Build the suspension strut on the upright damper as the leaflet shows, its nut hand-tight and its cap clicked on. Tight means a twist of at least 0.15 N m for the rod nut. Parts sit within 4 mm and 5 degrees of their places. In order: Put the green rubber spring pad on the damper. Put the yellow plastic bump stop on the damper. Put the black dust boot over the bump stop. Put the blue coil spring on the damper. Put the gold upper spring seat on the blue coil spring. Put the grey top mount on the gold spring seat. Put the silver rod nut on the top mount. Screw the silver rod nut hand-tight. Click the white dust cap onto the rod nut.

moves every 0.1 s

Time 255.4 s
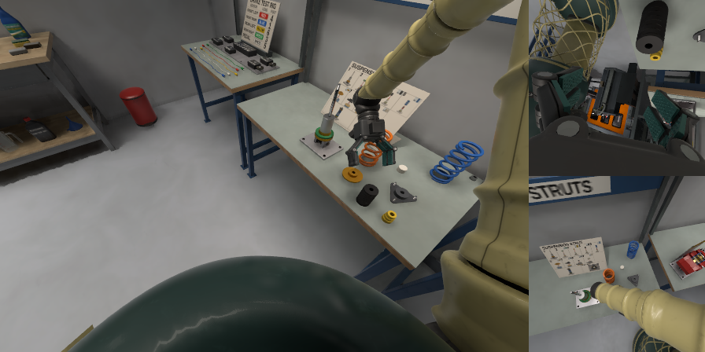C550 R592615357499558418600500498105e582489329

R528499484500518500500
R528499485500519500500
R528500485500519500500
R529502484500518500500
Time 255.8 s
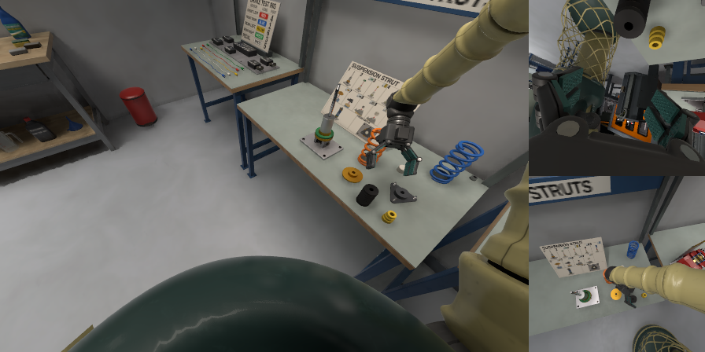C550 R605615350475558422595500470105e597488323

R528504484500518500500
R527506484500518500500
R525509484500518500500
R524512484500519500500
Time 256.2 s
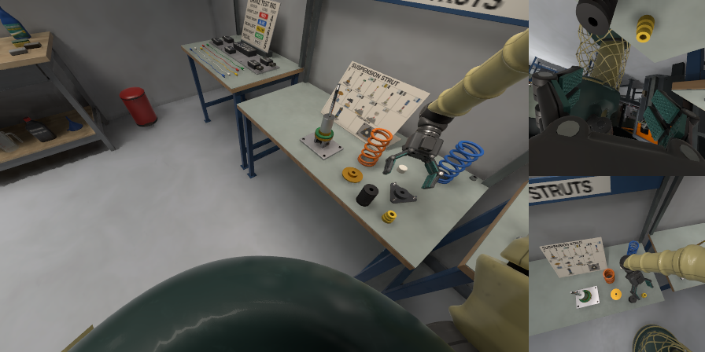C550 R616618343454557432583501445105e611489317

R521516484500518500500
R518521484500518499500
R513527485500518499500
R509531487500517500500
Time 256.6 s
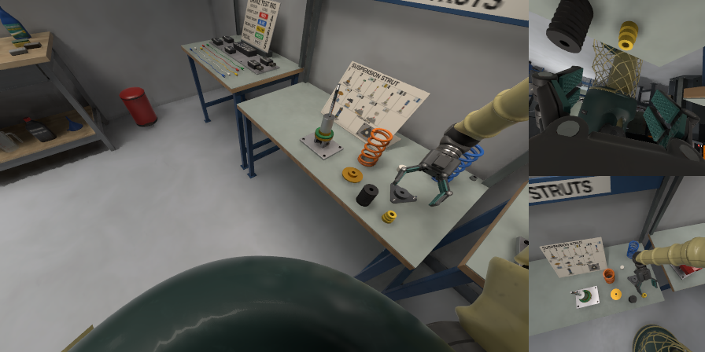C550 R623627337439557445568500426105e623494312

R503534488500513500500
R499533490500508500500
R496524494500504500500
R496514497501502499500
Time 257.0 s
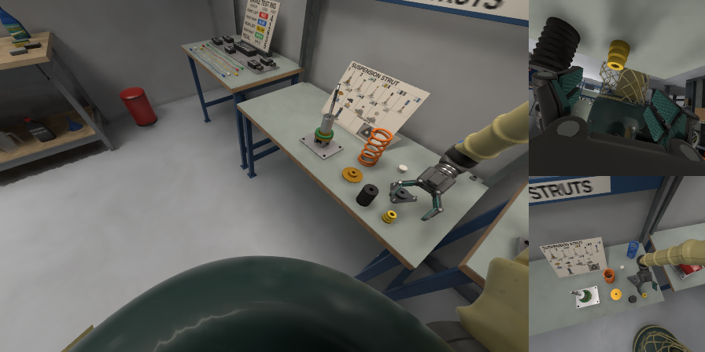C550 R623641333432556454556500417105e631502312

R498506499
hold
hold
hold
hold
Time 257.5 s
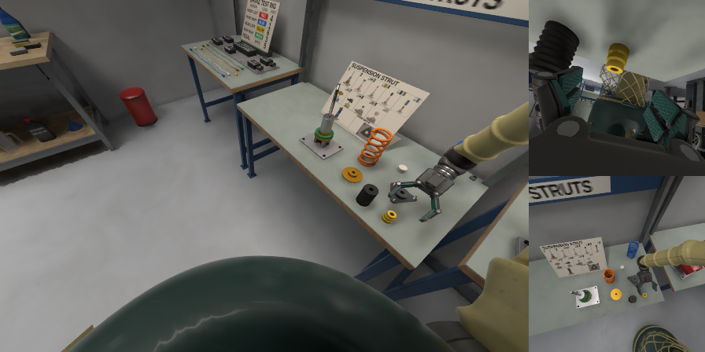C550 R623642333432557454556500417105e631502313

R494500499500500500460
R489502499500500500460
R485510499500500500460
R485519499500500500471
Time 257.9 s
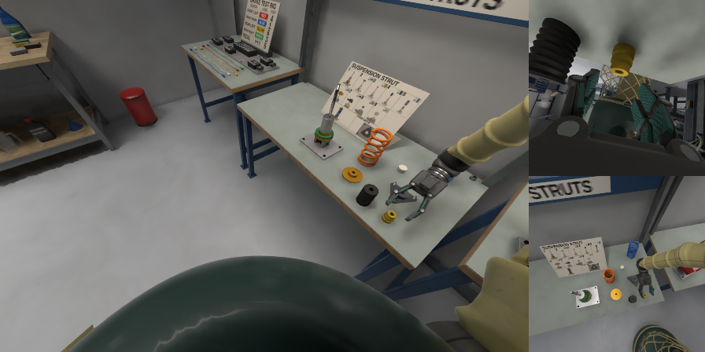C550 R618645332432557454556500417060e631503314

R490524500
R497524500
R500519500
R500513500
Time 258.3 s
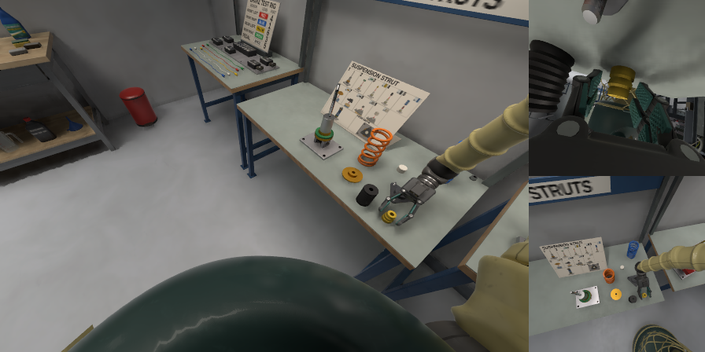C550 R616655332432557454556500417058e632510318

R499506500
hold
hold
hold
hold
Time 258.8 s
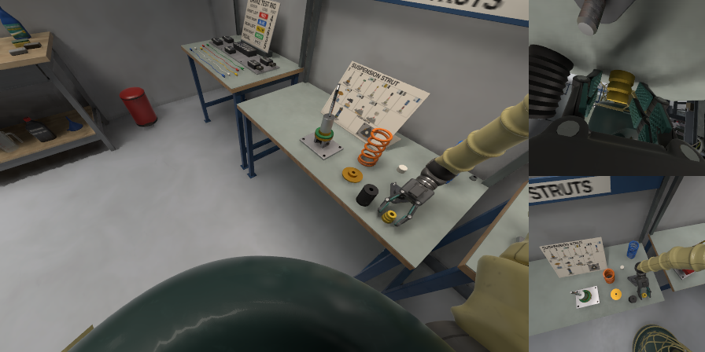C550 R616656332432557454556500417058e633512319

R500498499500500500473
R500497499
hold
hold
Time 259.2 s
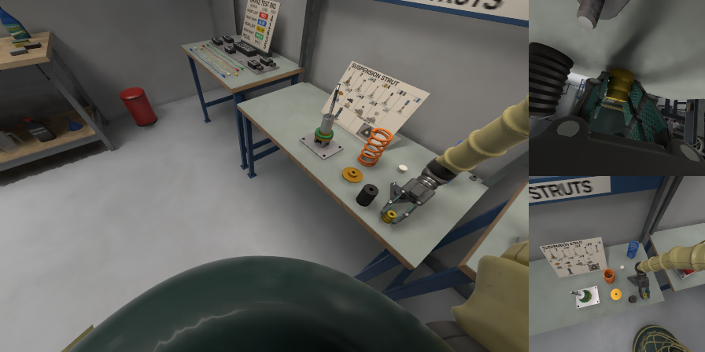C550 R616655332432557454556500417035e633511318

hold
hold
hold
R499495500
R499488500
